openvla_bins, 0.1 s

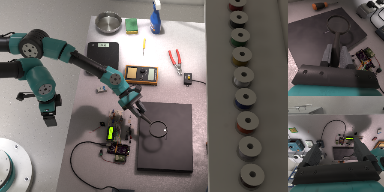R -354 65 1585, 2 61 79, -10 -79 61, 89. L -16 74 1868, 62 78 8, -69 59 -42, 24. Camera 1694, 2 -57 -82

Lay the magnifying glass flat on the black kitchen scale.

139 132 135 123 124 116 233 119 113 133 127 128 129 0
